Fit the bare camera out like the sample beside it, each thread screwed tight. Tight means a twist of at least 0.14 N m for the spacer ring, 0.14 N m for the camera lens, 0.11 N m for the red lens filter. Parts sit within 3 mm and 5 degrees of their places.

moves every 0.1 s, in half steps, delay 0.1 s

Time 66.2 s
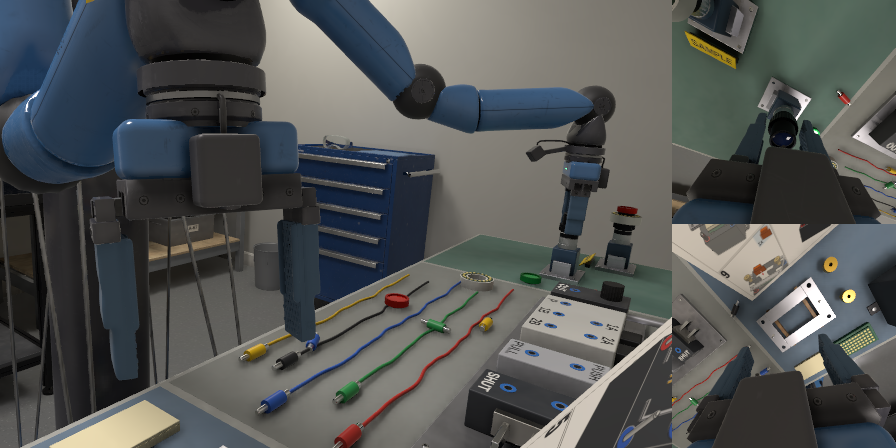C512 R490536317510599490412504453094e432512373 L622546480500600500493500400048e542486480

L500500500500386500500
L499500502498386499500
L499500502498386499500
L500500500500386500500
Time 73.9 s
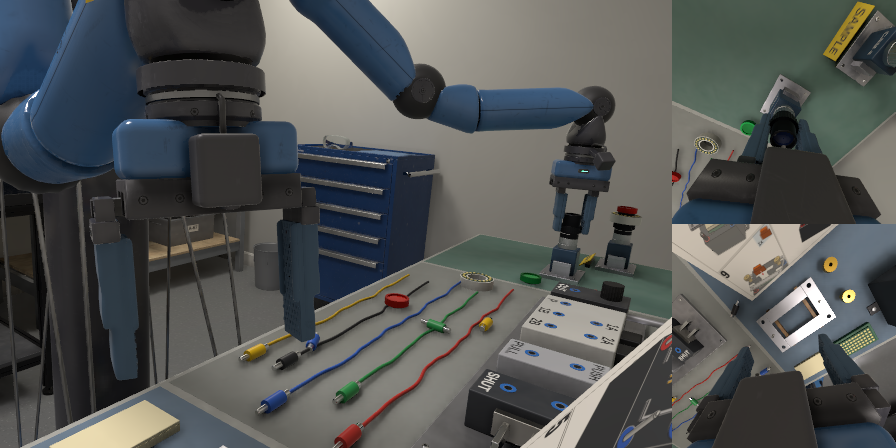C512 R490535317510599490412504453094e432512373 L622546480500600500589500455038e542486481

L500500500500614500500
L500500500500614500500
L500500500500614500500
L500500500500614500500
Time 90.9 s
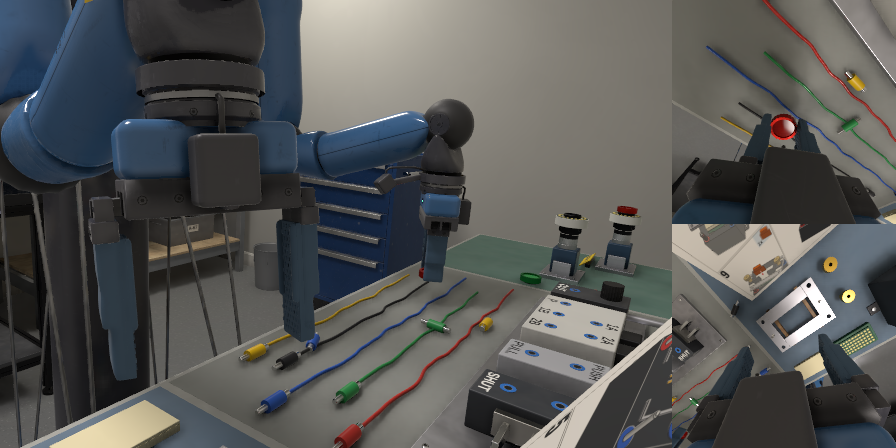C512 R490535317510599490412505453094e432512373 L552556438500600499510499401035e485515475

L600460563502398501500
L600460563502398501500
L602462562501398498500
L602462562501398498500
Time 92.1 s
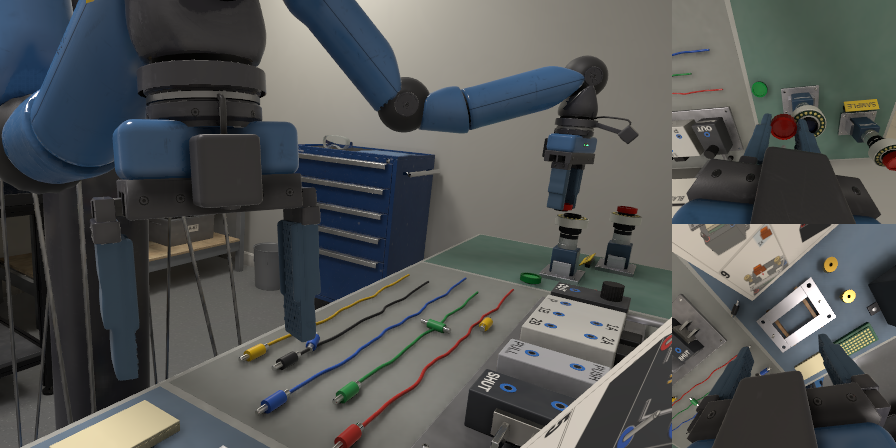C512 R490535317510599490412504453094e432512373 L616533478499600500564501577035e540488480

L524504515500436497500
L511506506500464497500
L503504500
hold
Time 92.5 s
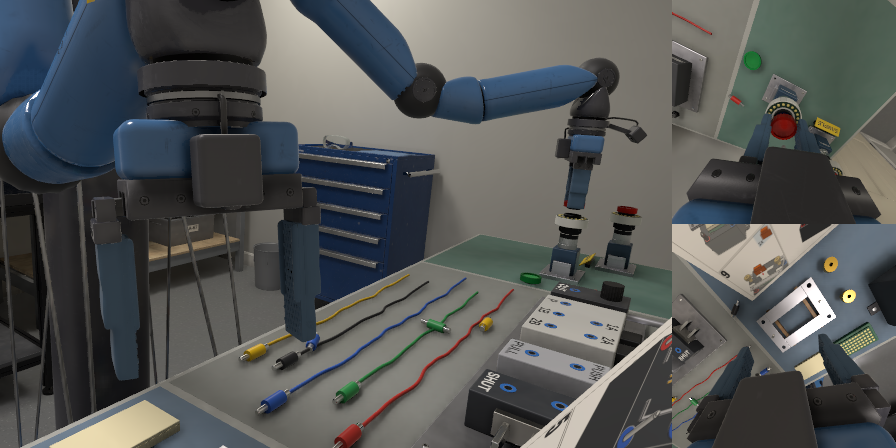C512 R490535317510599490412504453094e432512373 L622534481500600500529500596035e542485481

hold
hold
L498506499
L497510500
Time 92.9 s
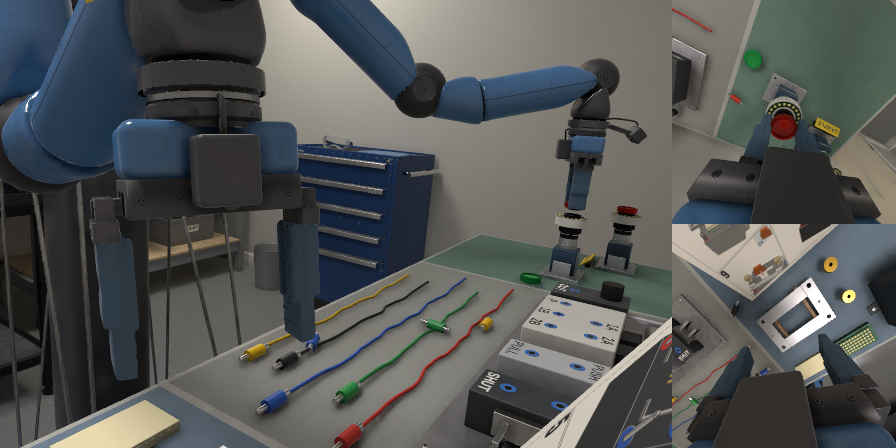C512 R490535317510599490412504453094e432512373 L622534480500600500529500596035e542486481

L499510502
L500510500502508501500
L500506500502548501500
L500502500500592500500
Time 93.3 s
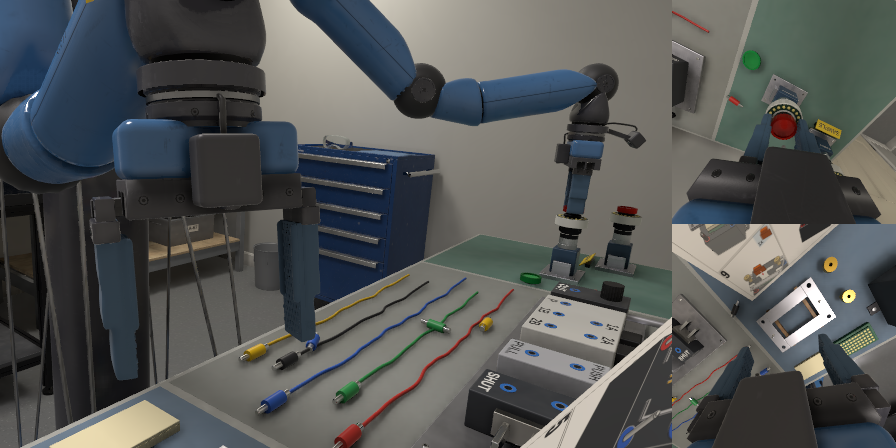C512 R490535317510599490412504453094e432512373 L621536481499600500536500593035e542485481

L500502500498610499500
L500502500500614500500
L500502500500614500500
L500502500500614500500
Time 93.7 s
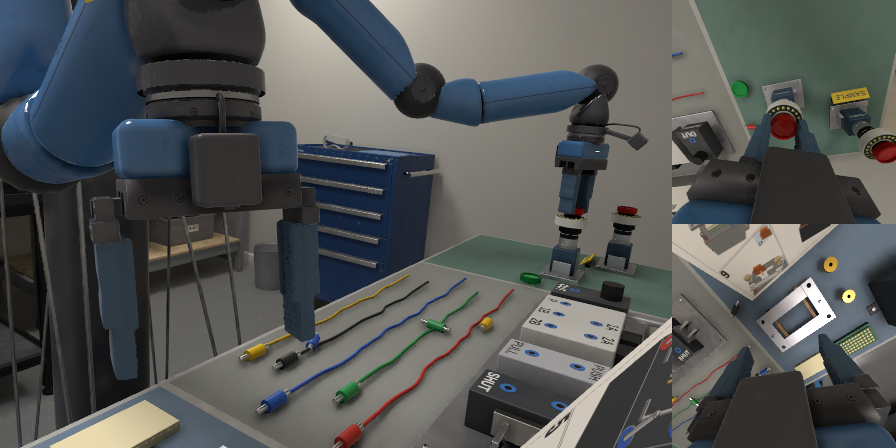C512 R490535317510599490412504453094e432512373 L622537481500600500593500536035e542486481

L500502500500616500500
L500502500500616500500
L500502500499614502500
L500500500499614502500
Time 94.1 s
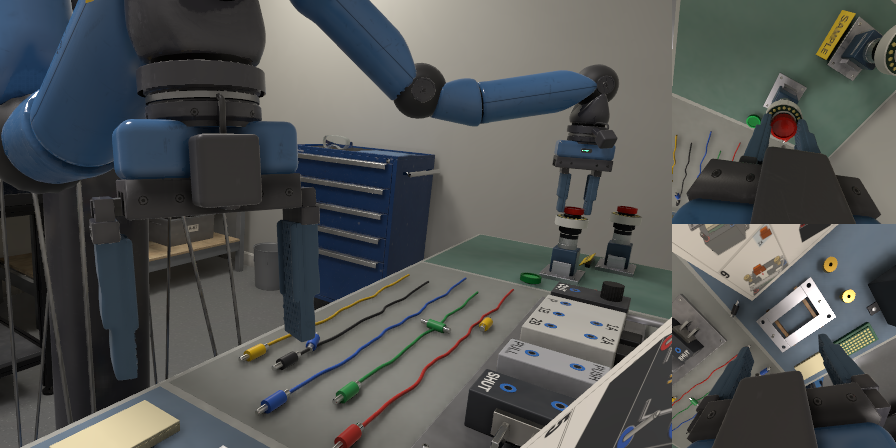C512 R490535317510599490412504453094e432512373 L622537481500600500587500451035e542485481

L498500499500614500500
L498500499500614500500
L498500499500614500500
L498498499500616500500
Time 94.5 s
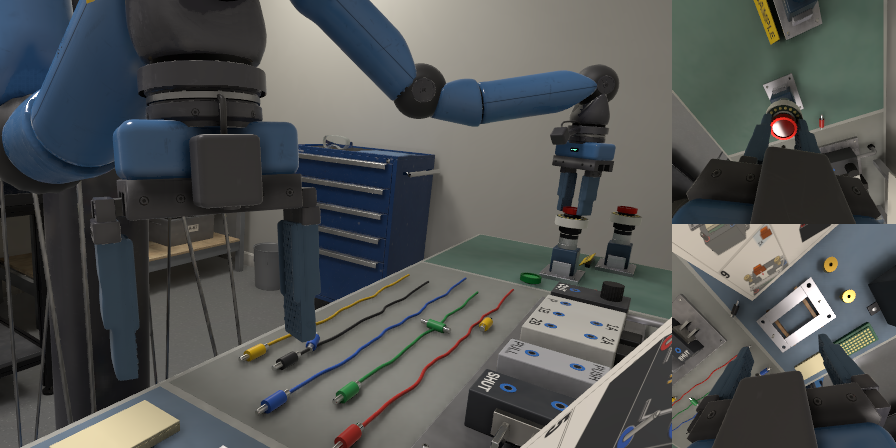C512 R490536317510599490412504453094e432512373 L622537481500600500519500402035e542486481

L498498499500616500500
L498498499499614502500
L498498499500614500500
L498498499500614500500
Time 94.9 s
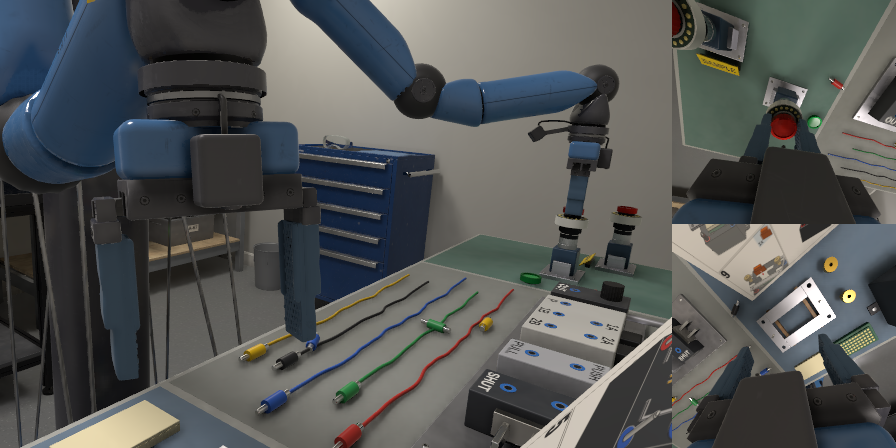C512 R490535317510599490412504453094e432512373 L622537480500600500437500423035e542486480

L498498499500614500500
L499498502500616500500
L499498502500616500500
L499498502502614501500
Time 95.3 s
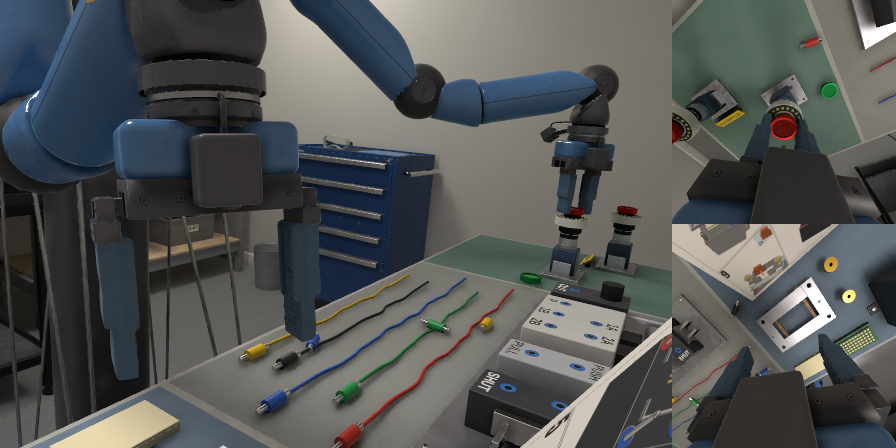C512 R490535317510599490412504453094e432512373 L622537480500600500400500500035e542486481

L500496500502614501500
L499496502500614500500
L499494502500614500500
L500494500500606500500
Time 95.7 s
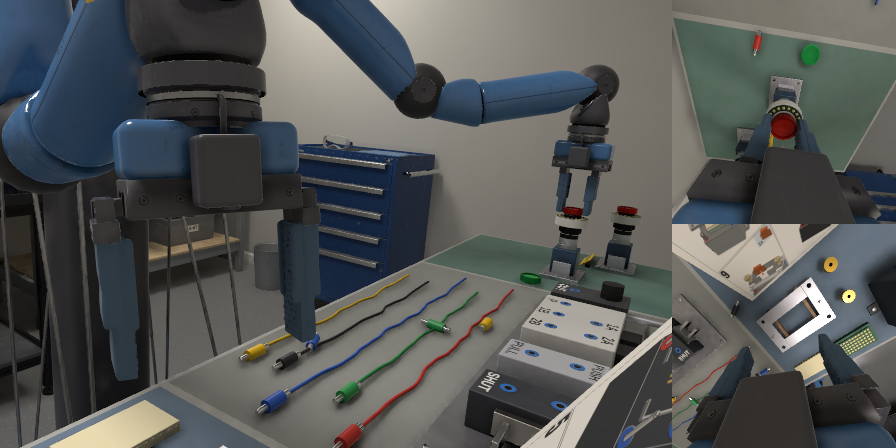C512 R490536317510599490412504453094e432512373 L621537480500600500435500576035e542486481

L500492500500566500500
L500492500500524500500
hold
hold
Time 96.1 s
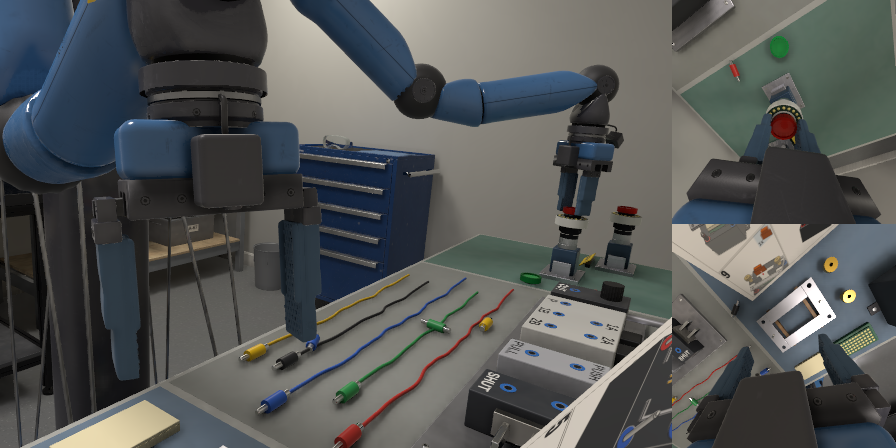C512 R490535317510599490412504453094e432512373 L621537480499600500471500596035e542486481

L500496500501498498510
L500500500501490498500
L502500501500450500500
L502500501500408500500
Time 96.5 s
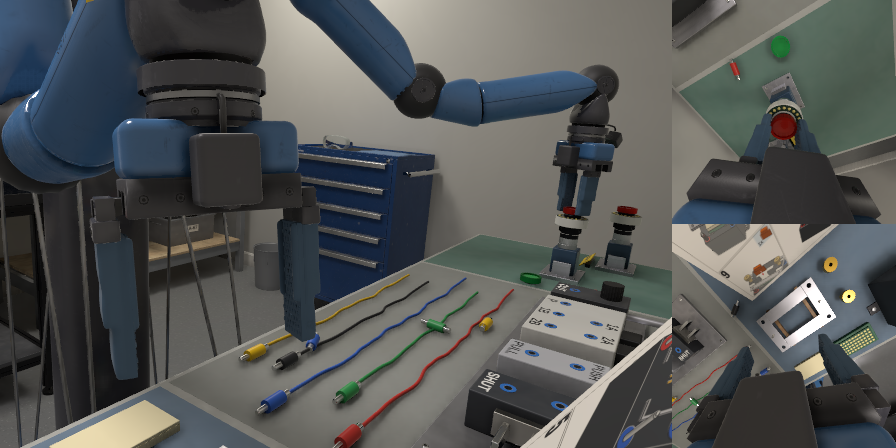C512 R489535317510599490412505453094e432512373 L622537480500600500455500589038e542485481

L500500500500388500500
L498502499500386500500
L497500500500386500500
L497500500502386501500
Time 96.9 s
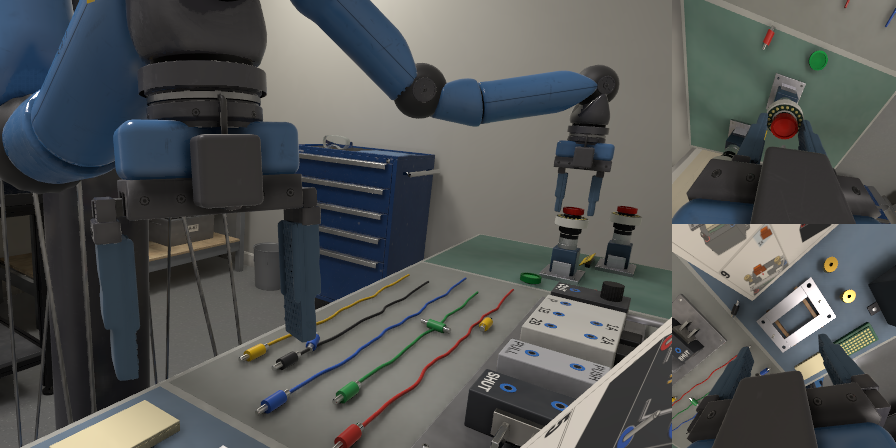C512 R490536317510599490412504453094e432512373 L622537480500600500403500525045e542486481

L497500500502386501500
L500500500500386500500
L500500500500386500500
L500500500500386500500
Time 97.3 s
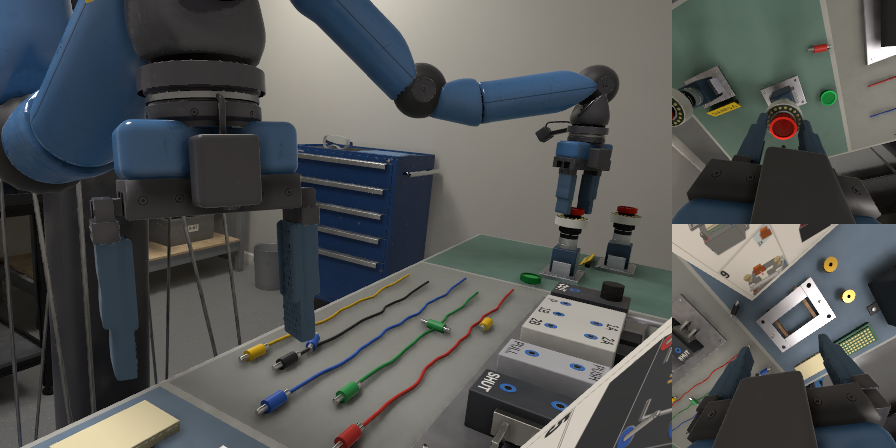C512 R490536317510599490412504453094e432512373 L622537480500600500419500442045e542485481

L500498500500386500500
L500498500500386500500
L500498500500386500500
L500500500500386500500
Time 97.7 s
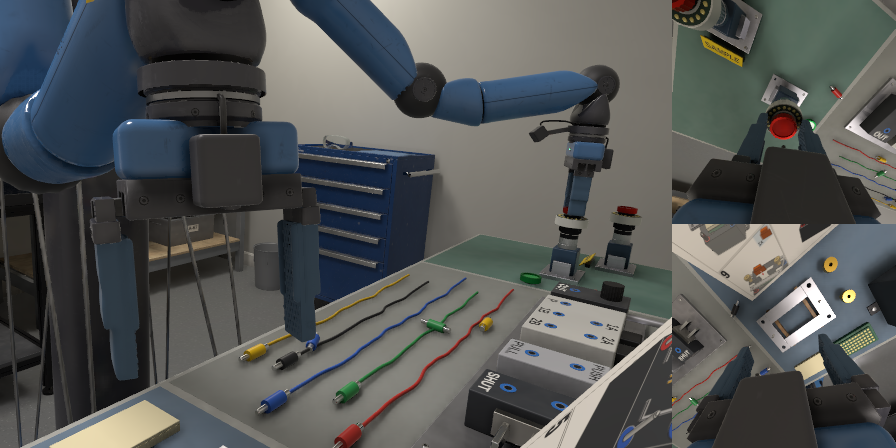C512 R490535317510599490412504453094e432512373 L622537480500600500493500400045e542485481

L500500500500386500500
L499500502500386500500
L499498502500386500500
L500498500500386500500
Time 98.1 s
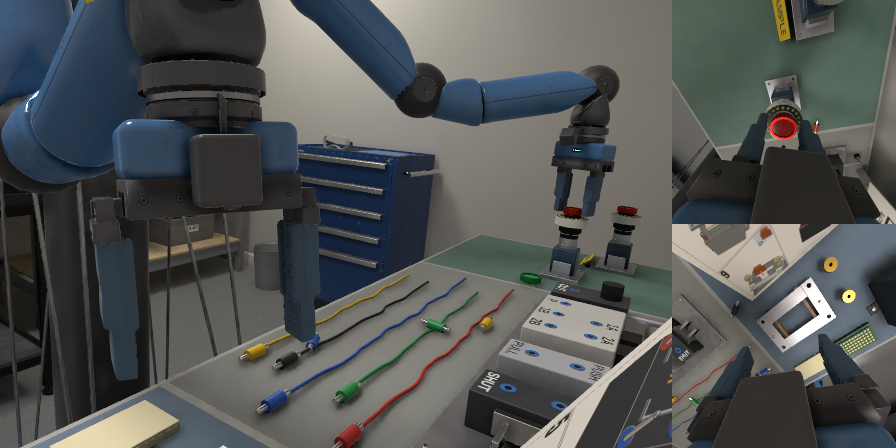C512 R490536317510599490412504453094e432512373 L622537481500600500572500430045e542485481

L500498500501386498500
L498500499501386498500
L498500499500386500500
L500500500500386500500
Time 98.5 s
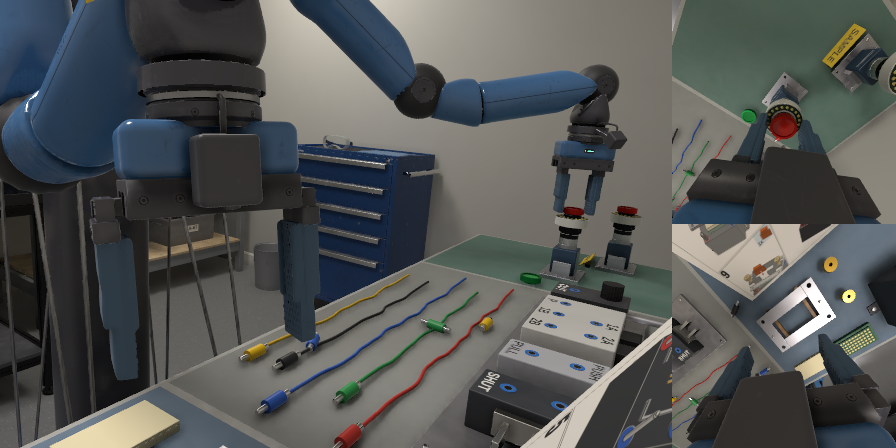C512 R490535317510599490412504453094e432512373 L622537480500600500600500510045e542486480

L500500500500386500500
L500500500500386500500
L499498502500386500500
L499498502500394500460
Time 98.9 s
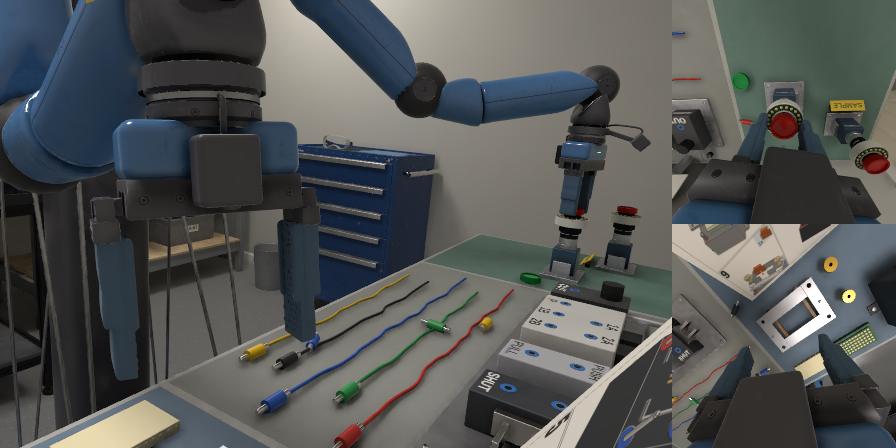C512 R490535317510599490412504453094e432512373 L622537480500600500557500582045e542485481

L500500500500432500460
L500500500501476498460
L500498500501498498460
L500498500500512500490
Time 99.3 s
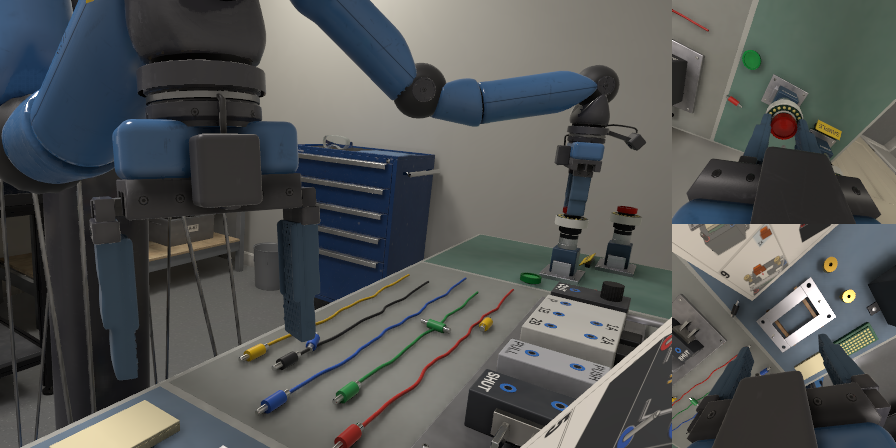C512 R490536317510599490412504453094e432512373 L622537480500600500529500596036e542486480

L500498500500554500490
L500498500500594500490
L500498500500610500500
L500498500500614500500
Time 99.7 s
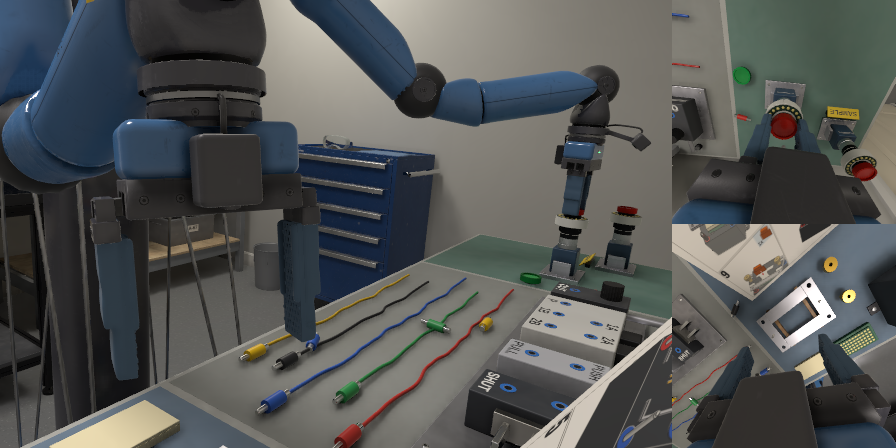C512 R490535317510599490412504453094e432512373 L622537480500600500578500563036e542485480

L500498500500614500500
L500498500500614500500
L500498500500614500500
L500498500500614500500
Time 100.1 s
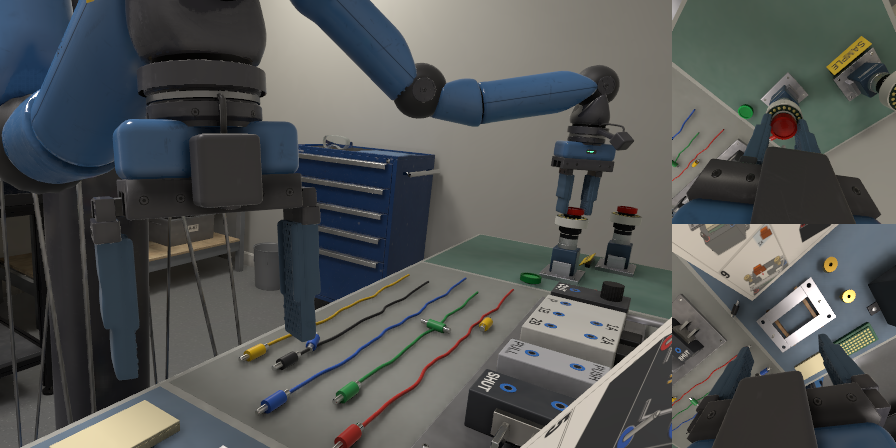C512 R490535317510599490412504453094e432512373 L622537480500600500598500481036e542486480

L500498500500614500500
L500498500500614500500
L500498500500614500500
L500498500500614500500
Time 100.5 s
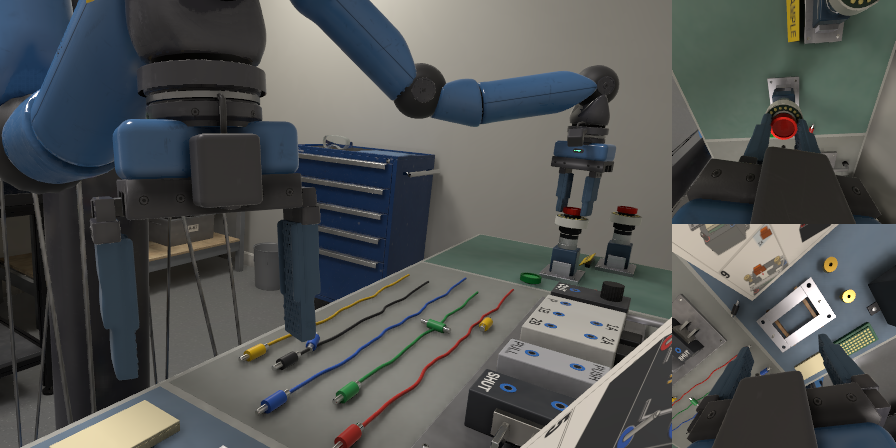C512 R490535317510599490412504453094e432512373 L622537480500600500548500412036e542486480

L500498500500616500500
L500498500500614500500
L500498500500614500500
L500498500500614500500
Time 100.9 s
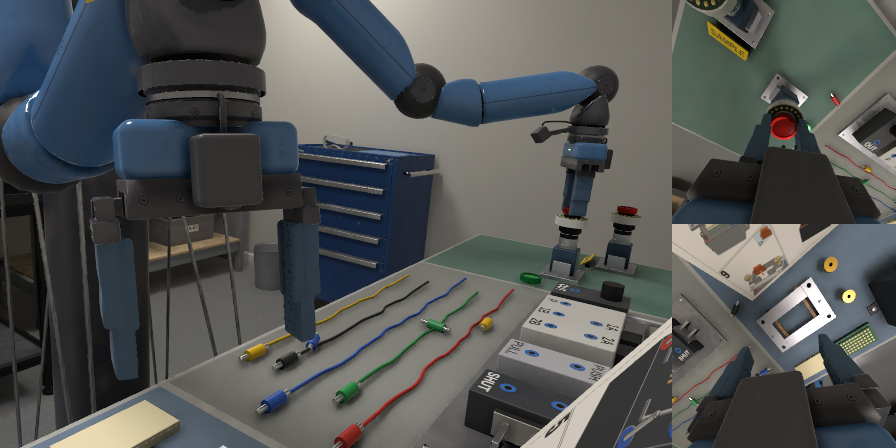C512 R490535317510599490412504453094e432512373 L622537480500600500464500407036e542486481

L500498500500614500500
L500498500500614500500
L500498500500614500500
L500498500500614500500
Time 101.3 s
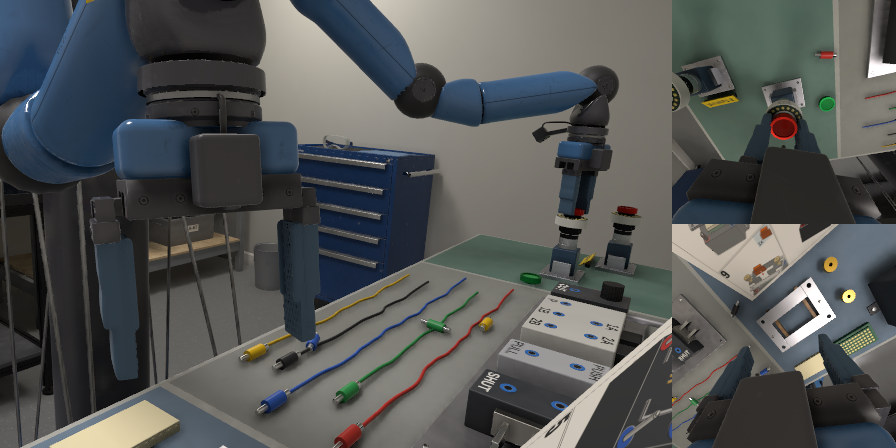C512 R490535317510599490412504453094e432512373 L622537480500600500405500467036e542486481

L500498500500614500500
L500498500500614500500
L500498500500614500500
L500498500500614500500
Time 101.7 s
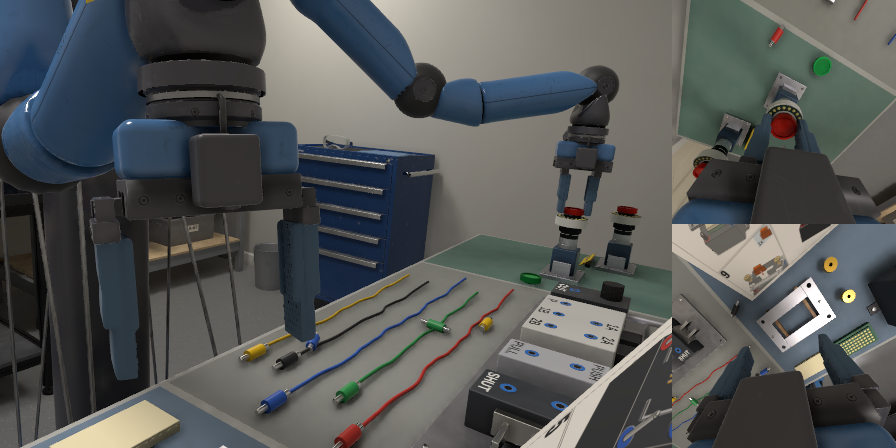C512 R490535317510599490412504453094e432512373 L622537480500600500414500551036e542485481

L500498500500616500500
L500498500500608500500
L500498500500566500500
hold
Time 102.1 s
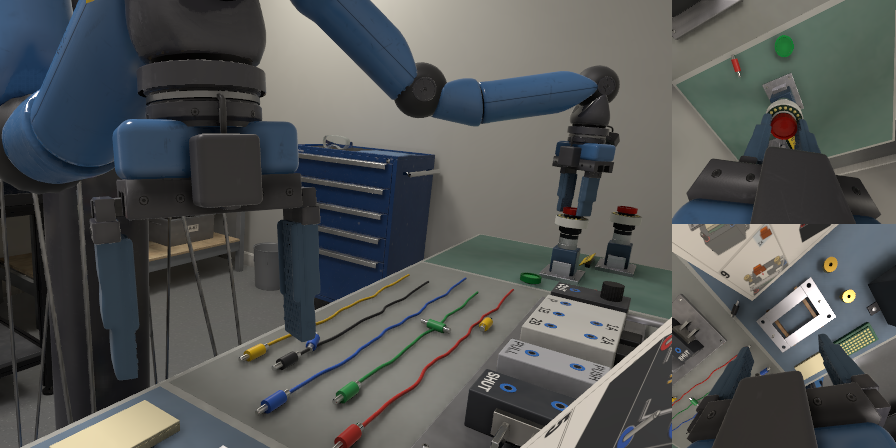C512 R490535317510599490412504453094e432512373 L622537480500600500469500595036e542485481

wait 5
L500496500
hold
hold
L500496500501500498510
L500496500501490498500
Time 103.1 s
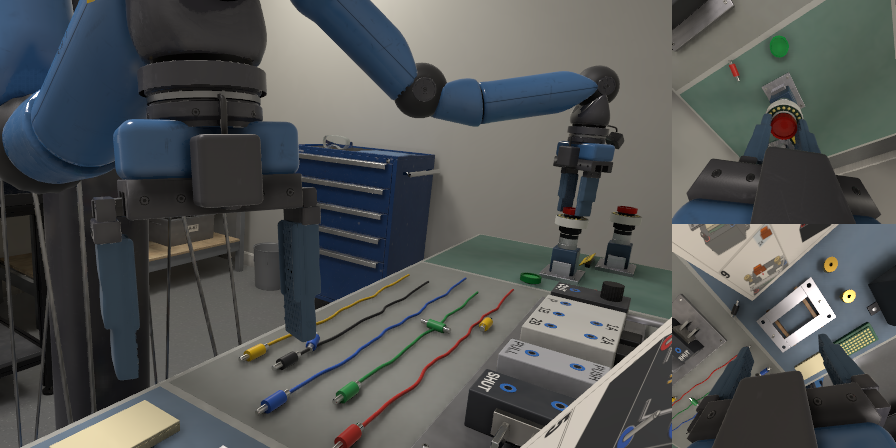C512 R490535317510599490412504453094e432512373 L622537480500600500470500596036e542486481

L500496500500450500500
L500496500500408500500
L500496500500390500500
L497500500500386500500
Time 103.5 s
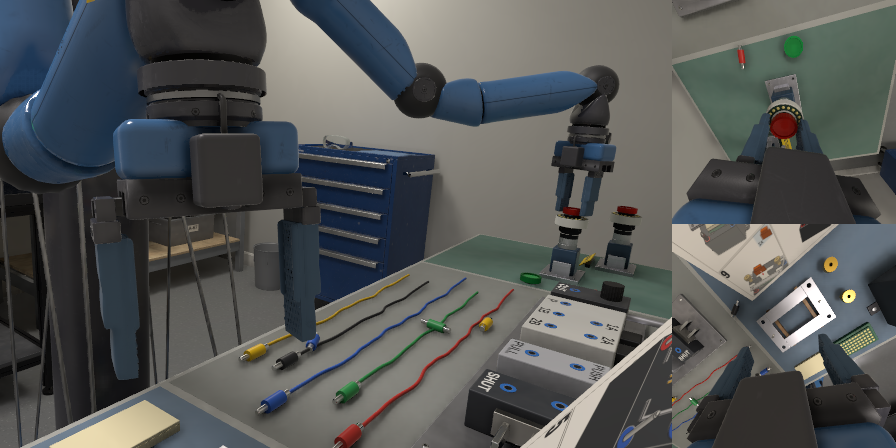C512 R490535317510599490412504453094e432512373 L622536480500600500430500571046e542485481

L497502500500386500500
L498502499502386501500
L500500500502386501500
L500498500500386500500
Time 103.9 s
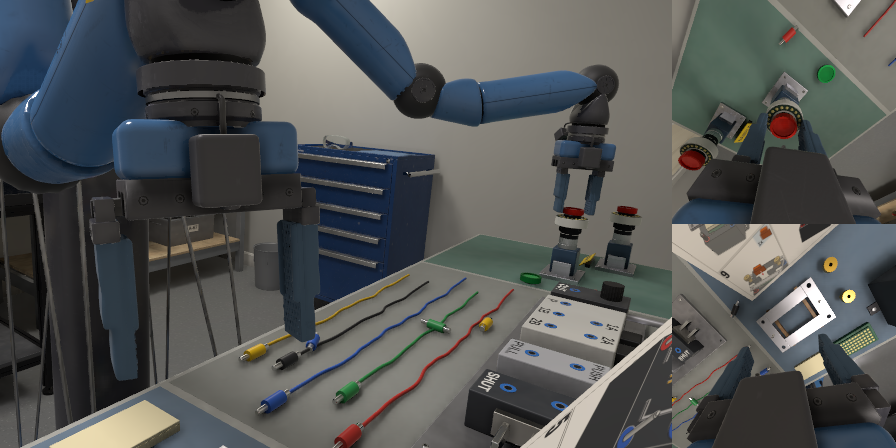C512 R490535317510599490412504453094e432512373 L622537480500600500400500492046e542485480

L499498502500386500500
L499500502500386500500
L500500500500386500500
L500500500500386500500
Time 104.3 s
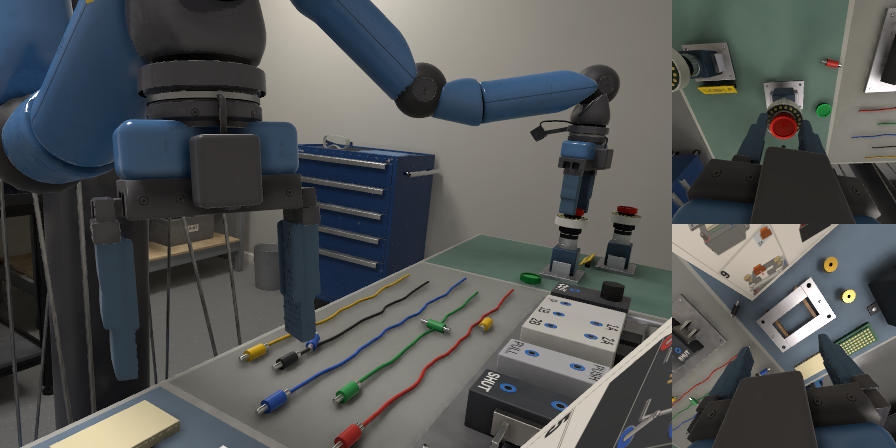C512 R490536317510599490412504453094e432512373 L622537480500600500442500419046e542485481

L500498500500386500500
L500498500500386500500
L500498500500386500500
L500500500501386498500
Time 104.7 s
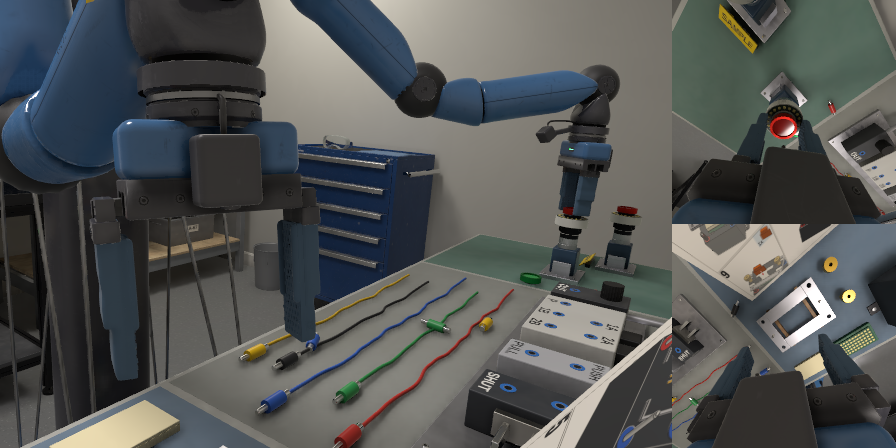C512 R490536317510599490412504453094e432512373 L622537480500600500525500403046e542485481

L500500500501386498500
L498500499500386500500
L497500500500386500500
L499498502500386500500
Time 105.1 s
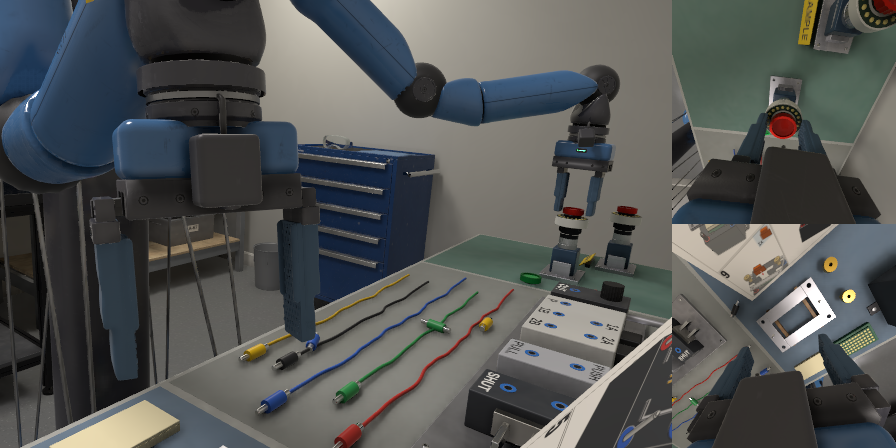C512 R490535317510599490412504453094e432512373 L622537480500600500590500457046e542485480

L500498500500386500500
L500500500500386500500
L500500500501386498500
L500498500501386498500
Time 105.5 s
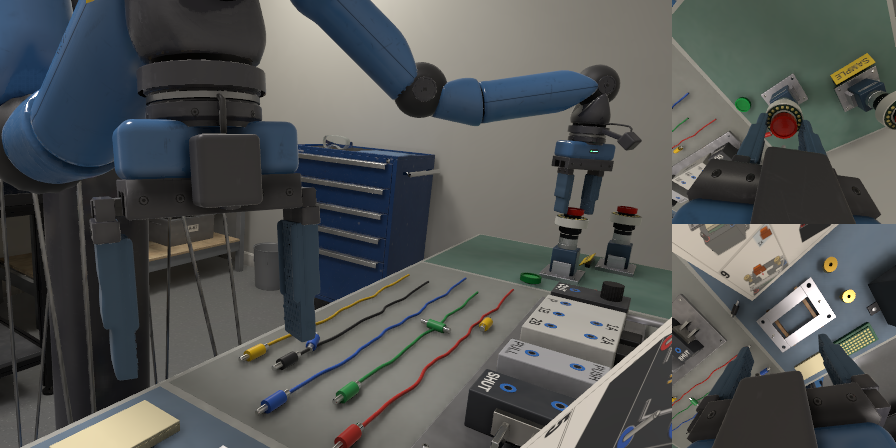C512 R490535317510599490412504453094e432512373 L622537480499600500591501541046e542485480

L500498500500386500500
L500500500500394500460
L500500500500434500460
L500500500500476500460
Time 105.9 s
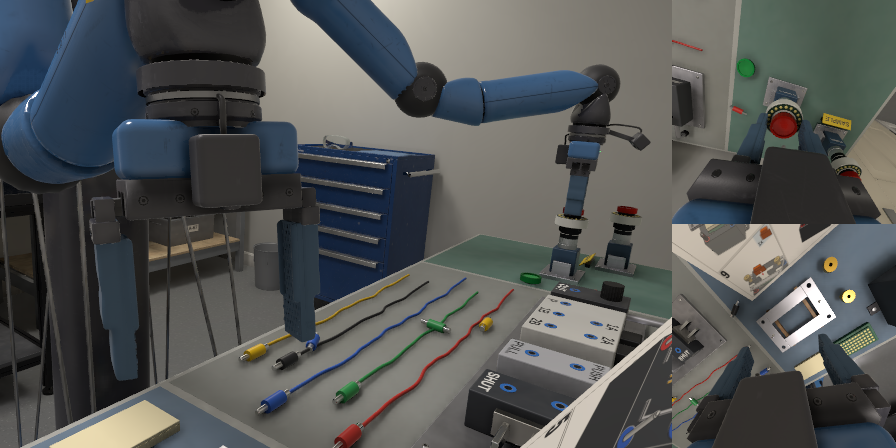C512 R490535317510599490412504453094e432512373 L622537480499600500534500594046e542485481

L499498502500498500500
L499498502500512500500
L500500500500552500464
L498500499500594500500
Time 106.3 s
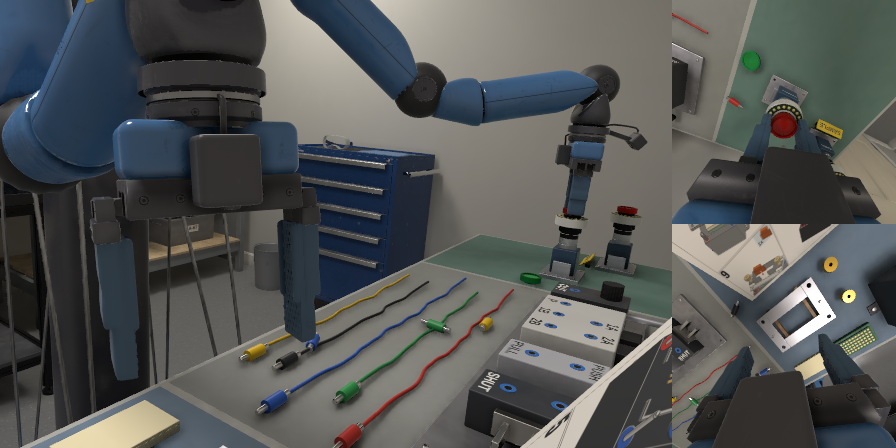C512 R490536317510599490412504453094e432512373 L622537480499600500538500592035e542485481

L498500499498610499500
L500500500500614500500
L500500500500614500500
L499500502500614500500
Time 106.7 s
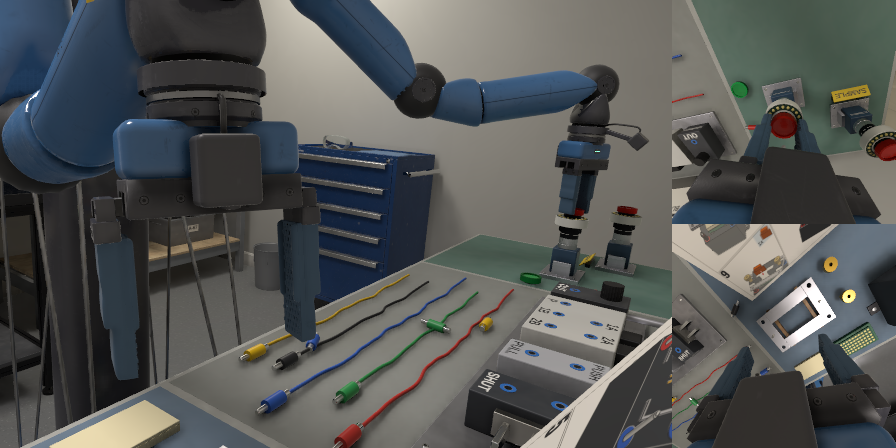C512 R490535317510599490412504453094e432512373 L622537480500600500594500533035e542486480

L499500502500614500500
L500500500499614502500
L500500500499614502500
L500500500500614500500
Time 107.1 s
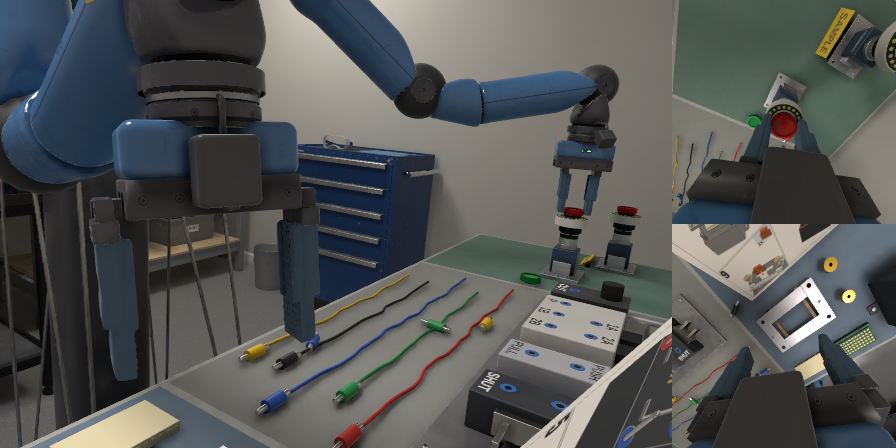C512 R490535317510599490412504453094e432512373 L622537480500600500586500450035e542485481

L500500500500614500500
L500500500500614500500
L500500500500614500500
L500500500500614500500
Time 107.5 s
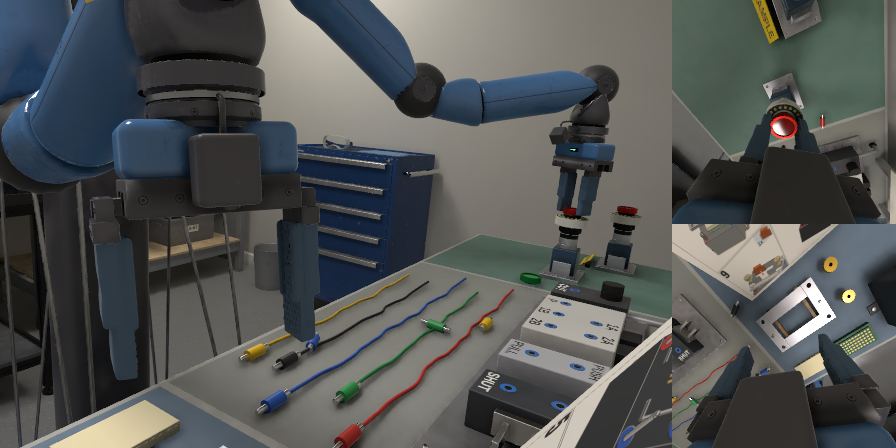C512 R490535317510599490412504453094e432512373 L622537480500600500517500402035e542486481

L500500500500614500500
L500500500500614500500
L500500500500616500500
L500500500500616500500
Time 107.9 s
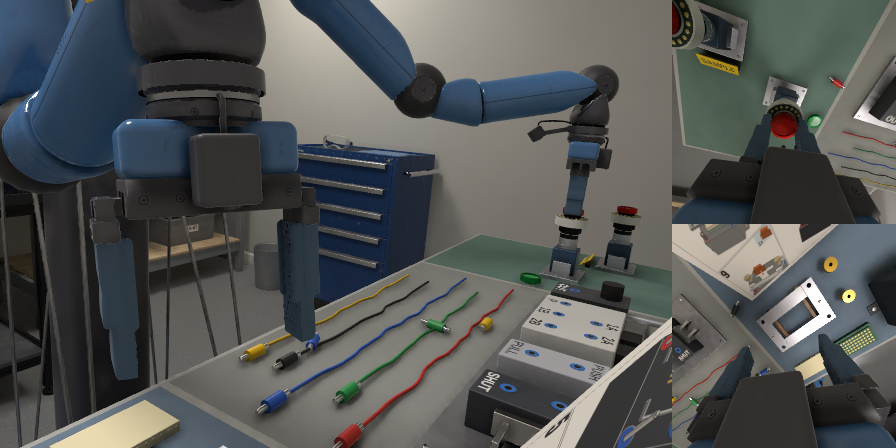C512 R490535317510599490412504453094e432512373 L622537481500600500436500423035e542486481

L500500500500614500500
L500500500500614500500
L500500500500614500500
L500500500500614500500
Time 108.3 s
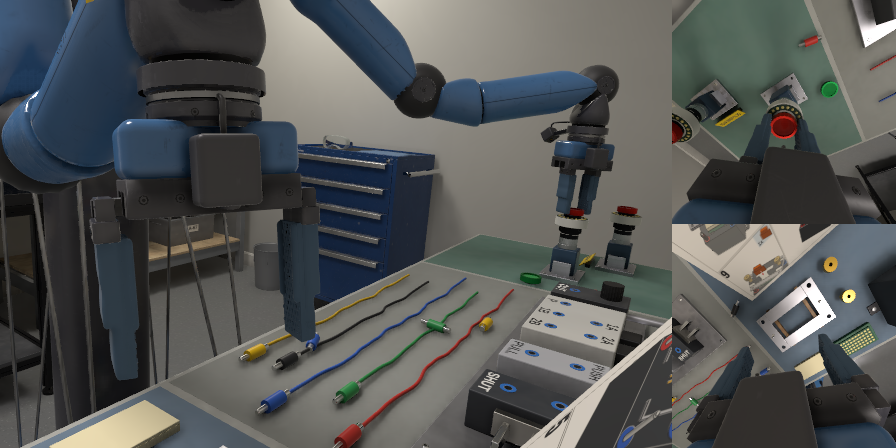C512 R490535317510599490412504453094e432512373 L622537481500600500400500500035e542486481

L498500499500614500500
L498500499500614500500
L498500499500614500500
L498500499499606502500
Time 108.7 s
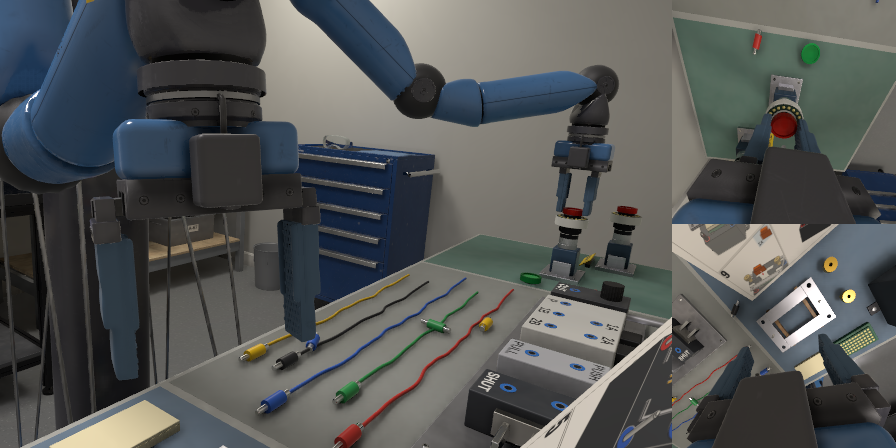C512 R490535317510599490412504453094e432512373 L622537481500600500436500576035e542486481

L498500499500566500500
L500500500500522500500
hold
hold
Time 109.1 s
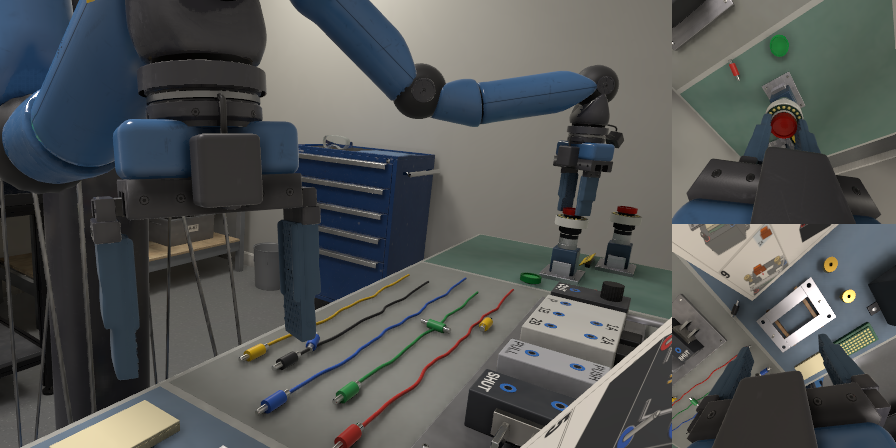C512 R490535317510599490412504453094e432512373 L622537480500600500471500596035e542485481

L498500499500500500500
hold
L498500499500500500510
L498500499500498500500
